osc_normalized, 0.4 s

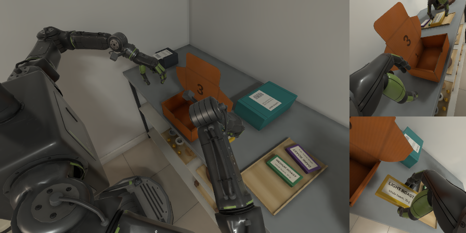R 478 -192 948, 0 1 -100, 100 -7 0, 53, tips 15 12 124, 24 80 125, 7 80 125, -10 42 56, -22 41 51. L 440 197 975, 6 -24 -97, -70 68 -21, 57, tips 15 -11 125, 24 -83 126, 6 -83 125, -10 -40 66, -22 -40 59. Base. Camera 183 -376 1428, 34 56 -75, 81 -58 -7

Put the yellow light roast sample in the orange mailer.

[0.023, 0.654, -0.023, 0.008, 0.006, 0.084, 0.20, 0.000, 0.000, 0.000, 0.000, 0.000, 0.000, 0.000, 0.000, 0.000, 0.000, 0.000, 0.000, 0.000, 0.000, 0.000, 0.001, 0.005, -0.001, 0.000, 0.000, 0.000, -0.19, 0.000, 0.000, 0.000, 0.000, 0.000, 0.000, 0.000, 0.000, 0.000, 0.000, 0.000, 0.000, 0.000, 0.000, 0.000, 0.000, 0.000, 0.000]
